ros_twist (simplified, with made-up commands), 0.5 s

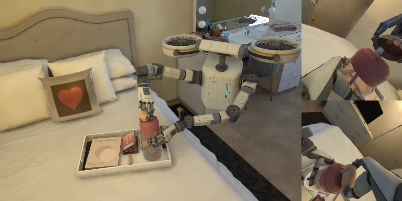R 562 -323 934, 18 -19 -96, 74 68 1, 69, tips 15 7 125, 24 93 126, 6 89 125, -10 43 56, -22 41 51. L 554 -304 791, 11 -97 -21, -99 -12 1, 96, tips 16 17 121, 21 -113 120, 5 -112 121, -13 -110 120, -28 -102 103. Camera 1506 123 1631, -79 -34 -51, -36 93 -8

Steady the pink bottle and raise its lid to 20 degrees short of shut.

right_twist: {linear: {x: -0.005, y: 0.005, z: -0.006}, angular: {x: -0.15, y: -0.13, z: 0.00}}
right_gripper: {position: 0.054}
right_thumb: {thumb_x: 0.000, thumb_y: 0.000, thumb_z: 0.000}
right_index: {index_x: 0.000, index_y: 0.000, index_z: 0.000}
right_middle: {middle_x: 0.000, middle_y: 0.000, middle_z: 0.000}
right_ring: {ring_x: 0.000, ring_y: 0.000, ring_z: 0.000}
right_little: {little_x: 0.000, little_y: 0.000, little_z: 0.000}
left_twist: {linear: {x: 0.000, y: 0.000, z: 0.000}, angular: {x: 0.00, y: 0.00, z: 0.00}}
left_gripper: {position: 0.096}
left_thumb: {thumb_x: 0.000, thumb_y: 0.000, thumb_z: 0.000}
left_index: {index_x: 0.000, index_y: 0.000, index_z: 0.000}
left_middle: {middle_x: 0.000, middle_y: 0.000, middle_z: 0.000}
left_ring: {ring_x: 0.000, ring_y: 0.000, ring_z: 0.000}
left_little: {little_x: 0.000, little_y: 0.000, little_z: 0.000}
